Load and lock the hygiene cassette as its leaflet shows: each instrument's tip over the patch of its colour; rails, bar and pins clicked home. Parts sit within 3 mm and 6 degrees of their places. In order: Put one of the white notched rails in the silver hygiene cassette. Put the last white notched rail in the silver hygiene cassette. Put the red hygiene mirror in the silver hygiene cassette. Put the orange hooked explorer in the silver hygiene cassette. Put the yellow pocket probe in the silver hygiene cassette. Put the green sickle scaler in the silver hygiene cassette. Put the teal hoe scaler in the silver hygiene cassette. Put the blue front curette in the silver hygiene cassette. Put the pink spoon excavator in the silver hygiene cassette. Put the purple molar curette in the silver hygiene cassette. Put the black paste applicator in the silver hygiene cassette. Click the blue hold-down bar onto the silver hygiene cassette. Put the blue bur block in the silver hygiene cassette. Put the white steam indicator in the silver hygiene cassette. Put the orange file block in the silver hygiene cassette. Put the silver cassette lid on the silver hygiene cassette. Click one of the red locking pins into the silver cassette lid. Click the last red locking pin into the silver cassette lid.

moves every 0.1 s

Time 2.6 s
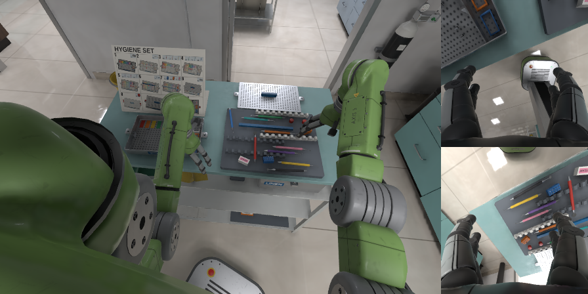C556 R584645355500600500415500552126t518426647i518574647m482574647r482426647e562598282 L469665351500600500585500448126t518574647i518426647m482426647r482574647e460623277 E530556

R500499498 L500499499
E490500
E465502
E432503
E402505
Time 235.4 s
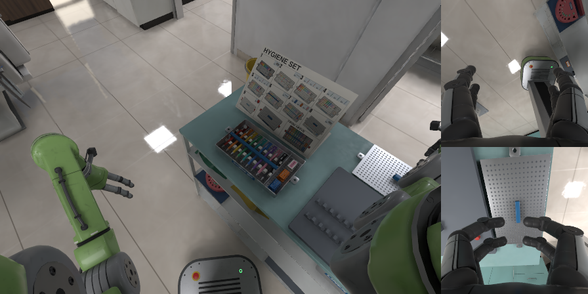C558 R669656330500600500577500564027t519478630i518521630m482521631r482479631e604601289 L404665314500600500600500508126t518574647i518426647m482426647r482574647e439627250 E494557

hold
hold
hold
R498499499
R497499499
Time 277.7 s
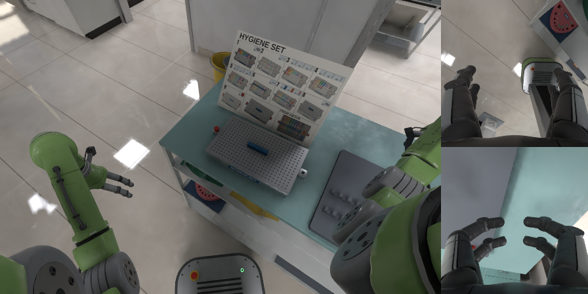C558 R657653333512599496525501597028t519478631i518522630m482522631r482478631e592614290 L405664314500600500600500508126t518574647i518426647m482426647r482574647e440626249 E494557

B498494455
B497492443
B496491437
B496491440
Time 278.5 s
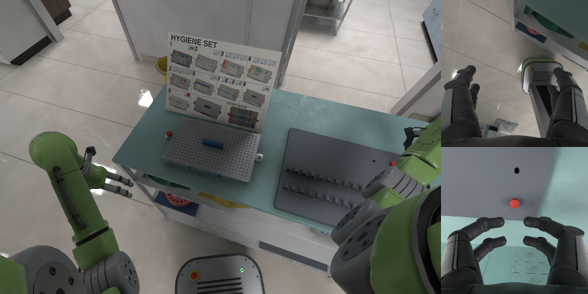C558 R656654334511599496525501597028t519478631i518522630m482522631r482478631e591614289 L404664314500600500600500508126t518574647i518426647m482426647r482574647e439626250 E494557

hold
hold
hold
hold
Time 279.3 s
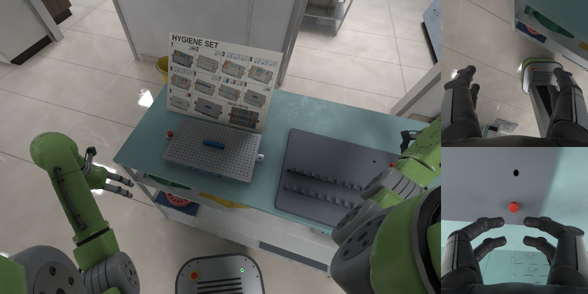C558 R656659334510599497525501597028t519478631i518522630m482522631r482478631e592616289 L405665314500600500600500508126t518574647i518426647m482426647r482574647e440627250 E494557

R498511498501500500500e497503498
R499508499e498504499
R500504499e499502500
R499502499e500502500
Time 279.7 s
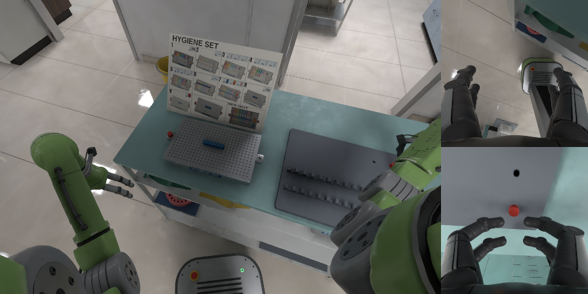C558 R656663334510599497525500597028t519478631i518522630m482522631r482478631e591617288 L405665314500600500600500508126t518574647i518426647m482426647r482574647e440627250 E494557

R499500499e500501500
Re500500500
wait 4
R498498499
hold
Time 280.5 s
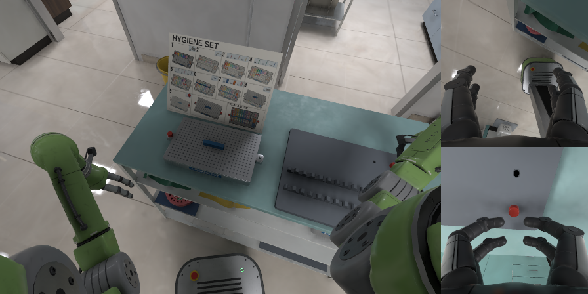C558 R656663334510599498525500597028t519478631i518522630m482522631r482478631e591617288 L405664314500600500600500508126t518574647i518426647m482426647r482574647e440626250 E494557

hold
hold
R498504498
R498509499
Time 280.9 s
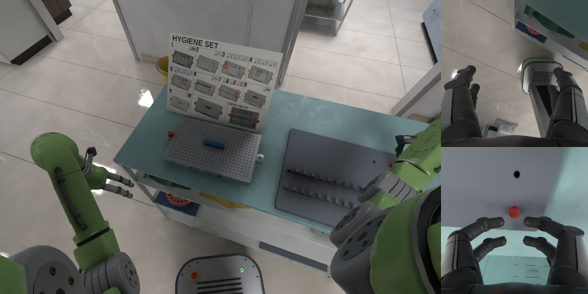C558 R656663334510599498525500597028t519478631i518522630m482522631r482478631e591617288 L405664314500600500600500508126t518574647i518426647m482426647r482574647e440626250 E494557

R498514499
R498514499
R499513499
R499509499
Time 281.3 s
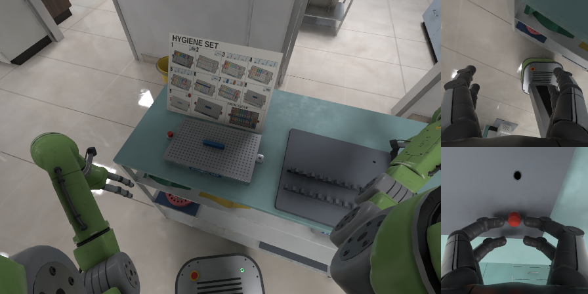C558 R655670334510599497525500597028t519478631i518522630m482522631r482478631e590619287 L405664314500600500600500508126t518574647i518426647m482426647r482574647e440626250 E494557

R499504499
hold
hold
Rt500503500i500498500m500497500r500503500
Rt500506500i500495500m500495500r500505500
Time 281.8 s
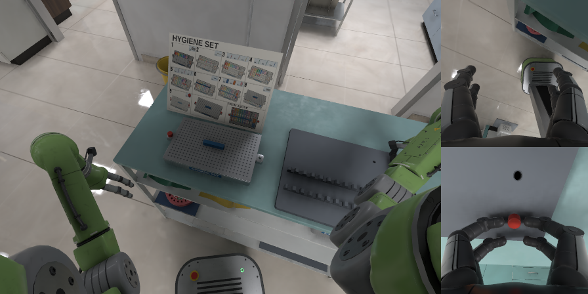C558 R655670334510599497525500597027t519478631i518521630m482522631r482479631e590620287 L405664314500600500600500508126t518574647i518426647m482426647r482574647e440626250 E494557

Rm500495500r500505500
Ri500495500m500495500r500505500
Rt500502500i500495500m500495500r500505500
Rt500499500i500500501m500495500r500505500
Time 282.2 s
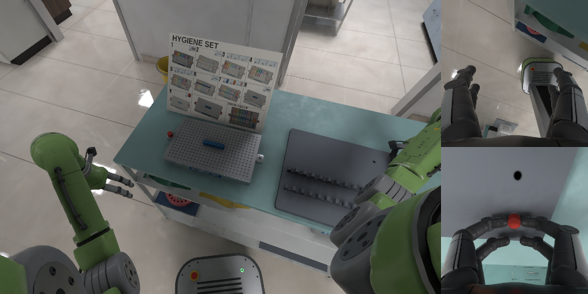C558 R655670334510599498525500597017t519483631i518516631m482515631r482485631e590620287 L405664314500600500600500508126t518574647i518426647m482426647r482574647e440626250 E494557

Rt500498500i500501500m500495500r500505500
Rm500495500r500505500
Rm500495500r500505500
Rm500495500r500505500
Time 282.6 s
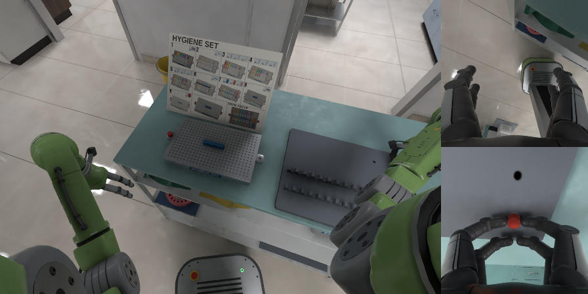C558 R655670334510599498525500597020t519482631i518517631m482510631r482490631e590620287 L405664314500600500600500508126t518574647i518426647m482426647r482574647e440626250 E494557

Rm500495500r500505500
Rt500506498i500494498m500495497r500505497
Rt500512494i500484492m500487490r500513490
Rt500503500i500499500m500497499r500502499
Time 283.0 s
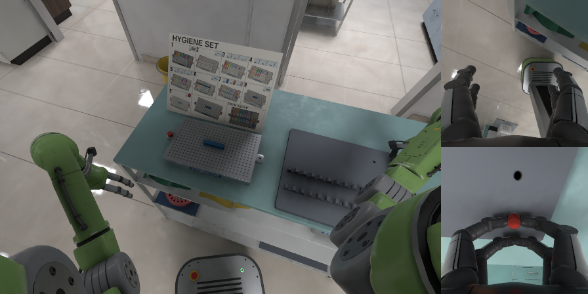C558 R655670334510599498525500597016t519484630i518516630m482506630r482494631e590620287 L405664314500600500600500508126t518574647i518426647m482426647r482574647e440626250 E494557

Rt500506497i500492496m500491495r500509495
Rt499511494i500483490m500483489r500517489
Rt500516490i500477484m500477482r500523482
hold
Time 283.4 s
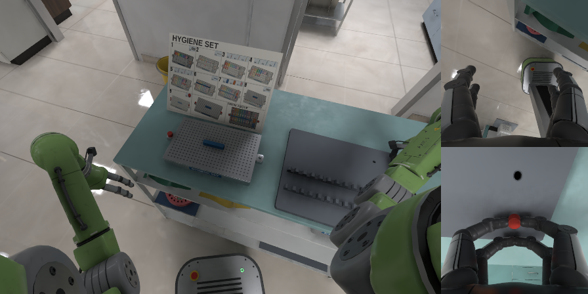C558 R655670334510599498525500597014t518485630i518515630m482505630r482495630e590620287 L405664314500600500600500508126t518574647i518426647m482426647r482574647e440626250 E494557

Rt500516490i500476484m500477483r500523483
hold
hold
R499491499
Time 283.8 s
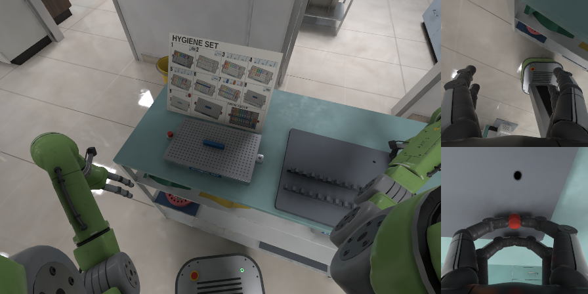C558 R655670334510599498525500597014t518486630i518516630m482505630r482495630e590620287 L405664314500600500600500508126t518574647i518426647m482426647r482574647e440626250 E494557

R498482499
R494471499
R485467499
R468472500
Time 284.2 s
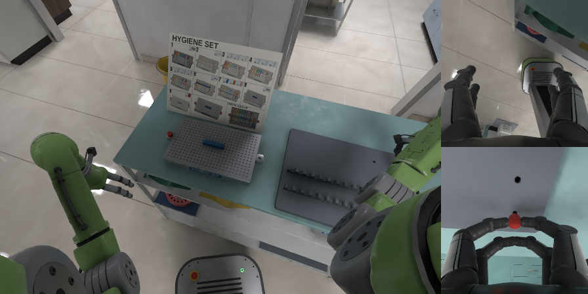C558 R653660334511599498525499597014t518486630i518516630m482505630r482495630e589618287 L405664314500600500600500508126t518574647i518426647m482426647r482574647e439626250 E494557

R450482501499501501500
R440491502
R438497503
R438500502499501501500
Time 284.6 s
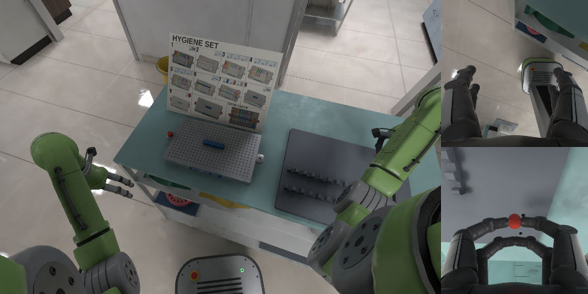C558 R630656335511599498526499597014t518486630i518516630m482505630r482495630e575623284 L405665314500600500600500508126t518574647i518426647m482426647r482574647e440626250 E494557

R439500502
R438500502500501501500
R438500502500501501500
R438500501499501501500
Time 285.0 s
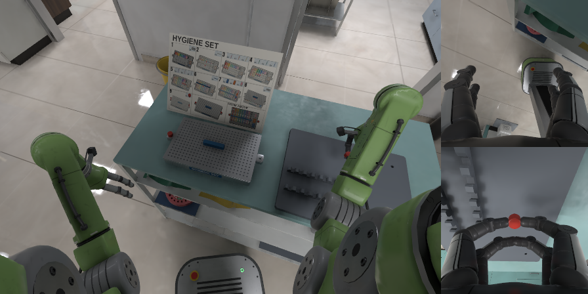C558 R605656337511599498527499596014t518486630i518516630m482505630r482495630e561624278 L405664314500600500600500508126t518574647i518426647m482426647r482574647e440626250 E494557

R438500501499501501500
R438500502
R438500502500501501500
R438500502
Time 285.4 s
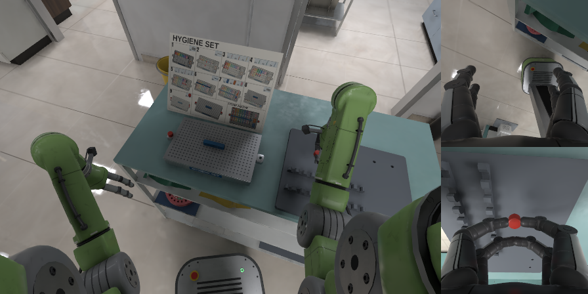C558 R580655339511599497528499596014t518486630i518516630m482505630r482495630e551622272 L405665314500600500600500508126t518574647i518426647m482426647r482574647e440626250 E494557

R438500502500501501500
R438500502
R440500501499501501500
R445501501e488483497 Le500501500
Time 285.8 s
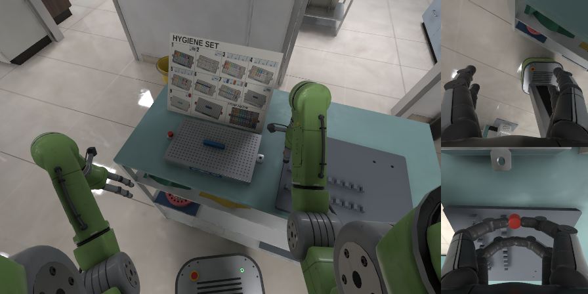C558 R554655341511599497530500596014t518486630i518516630m482505630r482495630e544620270 L405665314500600500600500508126t518574647i518426647m482426647r482574647e440626250 E494557

R452502501500501501500e490488499
R464504501e493497500
R475507500e495503501
R488507499e498503500
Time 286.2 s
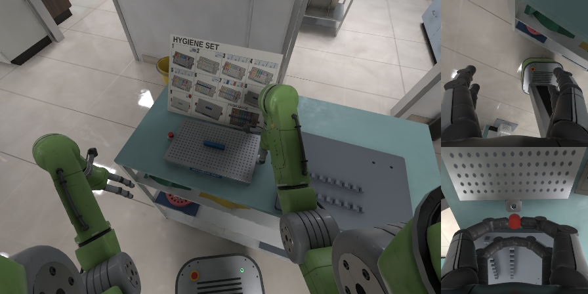C558 R538658341511599497530500595014t518486630i518516630m482505630r482495630e541618270 L405666314500600500600500508126t518574647i518426647m482426647r482574647e440628250 E494557

R496507499e500504499
R500505499
hold
R501500499
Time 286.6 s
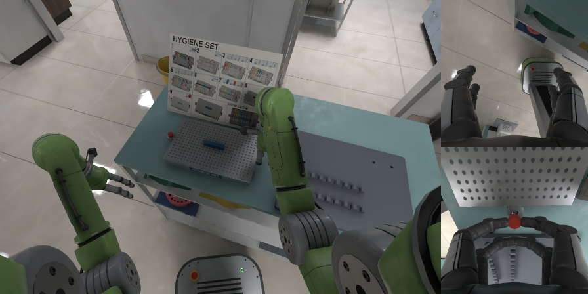C558 R537660341510599497530500595014t518486630i518516630m482505630r482495630e541619270 L405665314500600500600500507126t518574647i518426647m482426647r482574647e440628250 E494557

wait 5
R501500500
hold
R501500499
hold
hold
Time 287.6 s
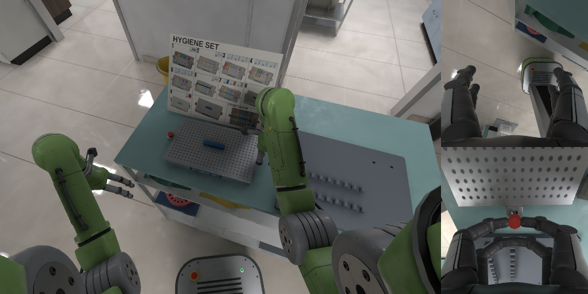C558 R537661341510599497530500595014t518486630i518516630m482505630r482495630e541619270 L405666314500600500600500508126t518574647i518426647m482426647r482574647e440628250 E494557

R500502499502501501500
R500504499504501501500
R500508499
R500510499
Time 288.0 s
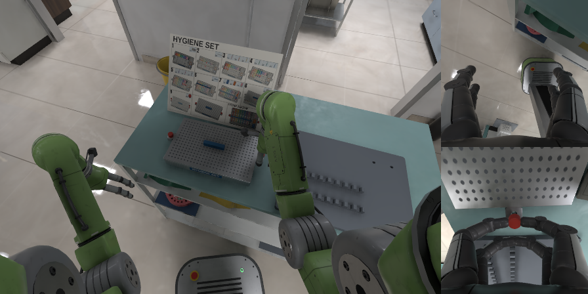C558 R537662342509600500531497595014t518486630i518516630m482505630r482495630e541622268 L405666314500600500600500508126t518574647i518426647m482426647r482574647e440628250 E494557

R500509499
R501506500
R501503500
R501501499501500500500
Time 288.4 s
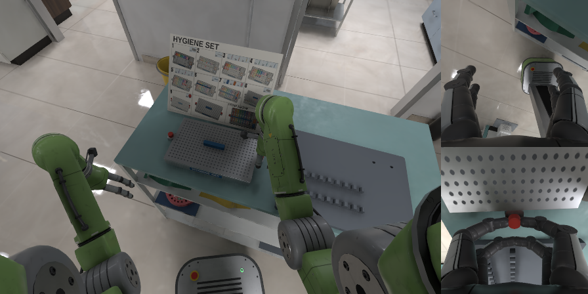C558 R537665342509600500531497595014t518486630i518515630m482505630r482495630e541624268 L405666314500600500600500508126t518574647i518426647m482426647r482574647e440628250 E494557

Ri499476484
Ri499476484
Ri499476484
R501501500i499476484
R501504500i499476484
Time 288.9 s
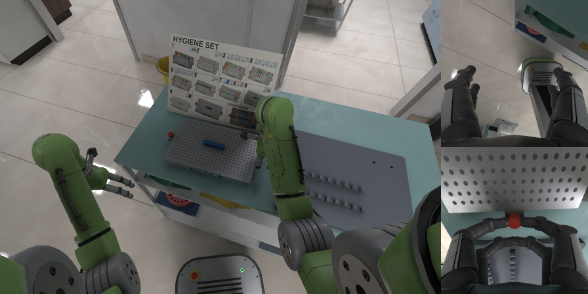C558 R537666342509600501531497595014t518486630i518515630m482505630r482495630e541624268 L405666314500600500600500508126t518574647i518426647m482426647r482574647e440628250 E494557

R501505500i499476484
R501507500i499476484
R501509500t500515491i498476484
R501511500i498476484
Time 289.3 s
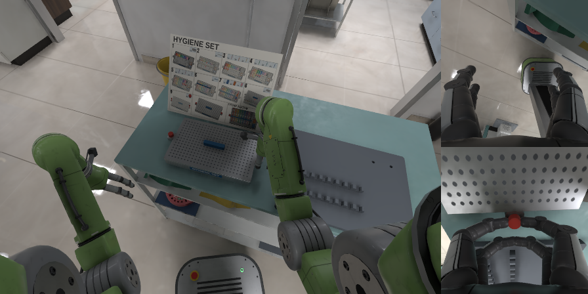C558 R537667343509600502531496595014t518485629i518515630m482505630r482495630e541625269 L405666315500600500600500508126t518574647i518426647m482426647r482574647e440628251 E494557

R501512500i498476485
R501500501500500500500
R501500500499500499500
hold
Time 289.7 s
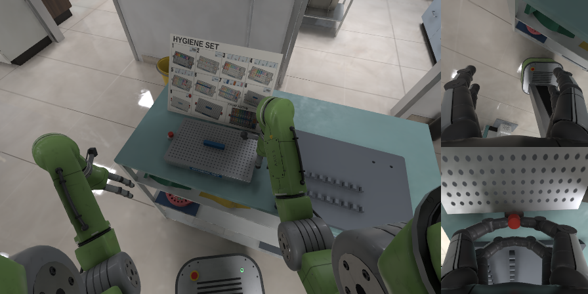C558 R537666342508600502531496595014t518485630i518515630m482505630r482495630e541625268 L405666315500600500600500508126t518574647i518426647m482426647r482574647e440628251 E494557

Rt500517490
hold
hold
R501501499
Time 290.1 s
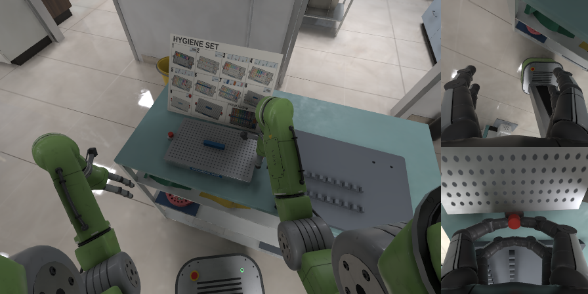C558 R537666342509600501531496595014t518485630i518515630m482505630r482495630e541625268 L405666314500600500600500508126t518574647i518426647m482426647r482574647e440628251 E494557

R501501498499501500500t500513493i500481489m500482488r500518487
Rt500504498i500493497m500493497r500507497
Rt500499500i500499500m500500501r500500501
Rt500498500i500501500m500501500r500499500
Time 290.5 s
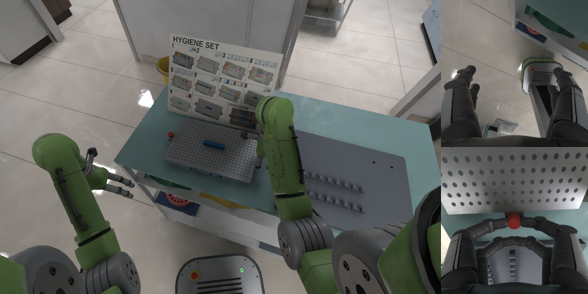C558 R537666342509600501532497595014t518485630i518515630m482505631r482494631e541625268 L405666314500600500600500508126t518574647i518426647m482426647r482574647e440628250 E494557

Rt500498500i500502500m500501499r500499499
Rt500498500i500502500m500502499r500498499
Rt500494500i500505500m500506499r500494499
R500500499t500491501i500509500m500513500r500487500
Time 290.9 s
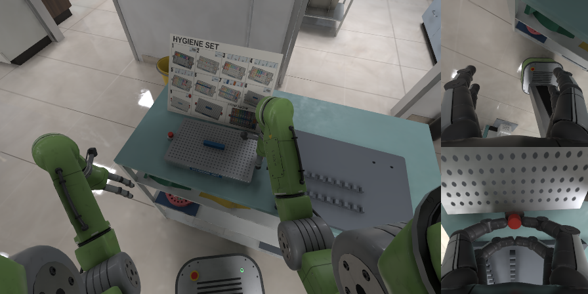C558 R537667342509600500532497595021t518482629i518518630m482509630r482491631e541625268 L405665314500600500600500508126t518574647i518426647m482426647r482574647e440628250 E494557

Rt500491501i500509500m500512500r500488500
Rt501498500i500507500
Rt501504500i500501500m500504500
Ri500496500
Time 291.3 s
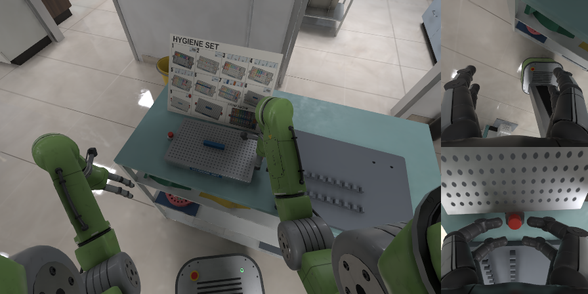C558 R537667342509600500532497595035t518476630i518527630m482520630r482479631e541625268 L405665314500600500600500508126t518574647i518426647m482426647r482574647e440628250 E494557

Ri500494500
R501497499
R500493499
R500489499
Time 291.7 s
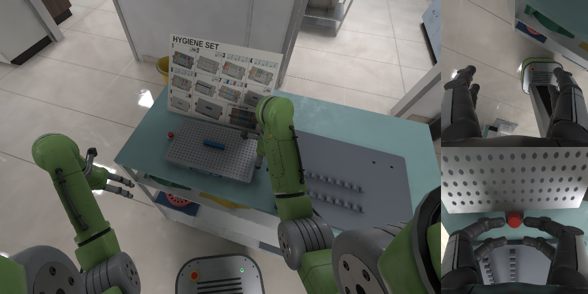C558 R537665342509600500532497595026t519479630i518521630m482521631r482479631e541624268 L405665314500600500600500508126t518574647i518426647m482426647r482574647e440628250 E494557

R501485499
R504477500
R508471502t500497500i500504500m500504500r500496500
R521471506t500491500i500509500m500509500r500491500
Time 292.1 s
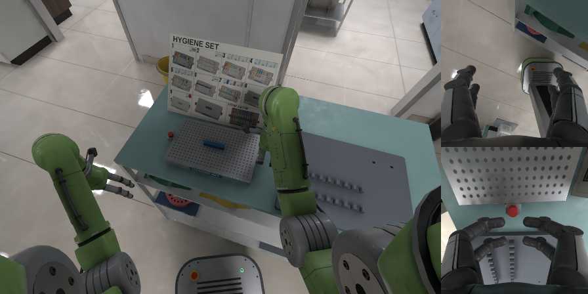C558 R538658342509600501532497595026t519479630i518521630m482521631r482479631e541619269 L405666314500600500600500508126t518574647i518426647m482426647r482574647e440628250 E494557

R533474509t500487504i500514505m500514505r500486505
R536478510t500487509i500516512m500513510r500487510
R531483509t500488513i500511512m500511512r500489512
R523487506i500508509m500509509r500491509
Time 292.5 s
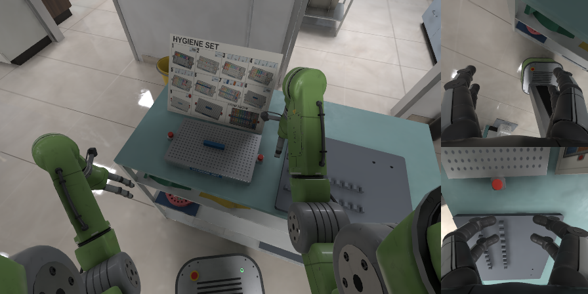C558 R551648345508600500532497595057t519464637i518537639m482536638r482464638e544611273 L405666314500600500600500508126t518574647i518426647m482426647r482574647e440628250 E494557

R516491503m500505505
R508494501t500499502i500502502
R503498500
hold
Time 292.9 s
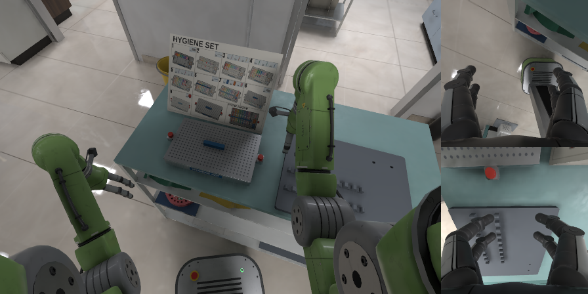C558 R556645347509600500532497595068t519459645i518543645m482543645r482457645e545610275 L405665314500600500600500508126t518574647i518426647m482426647r482574647e440628250 E494557

hold
Rt500499500
hold
hold
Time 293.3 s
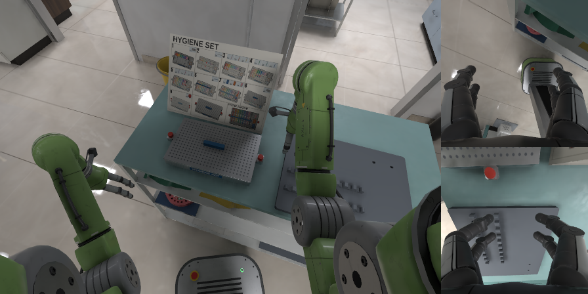C558 R556645347509600500532497595069t519458645i518543645m482543645r482457645e545610275 L405665314500600500600500508126t518574647i518426647m482426647r482574647e440628250 E494557

hold
hold
hold
hold
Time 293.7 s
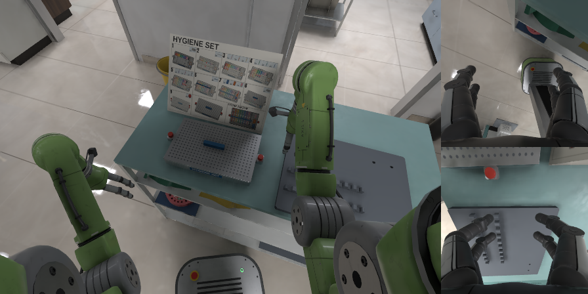C558 R556645347509600500532497595070t519458645i518543645m482543645r482457645e545610275 L405665314500600500600500508126t518574647i518426647m482426647r482574647e440628250 E494557

hold
hold
hold
hold
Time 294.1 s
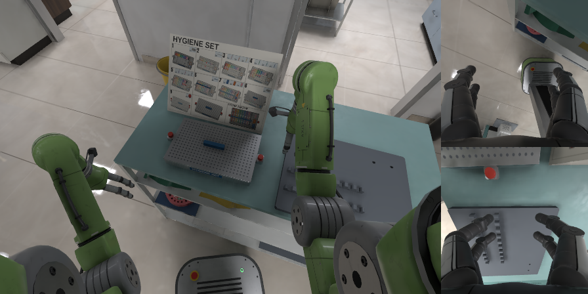C558 R556645347509600500532497595070t519458645i518543645m482543645r482457645e545610275 L405665314500600500600500508126t518574647i518426647m482426647r482574647e440628250 E494557

done
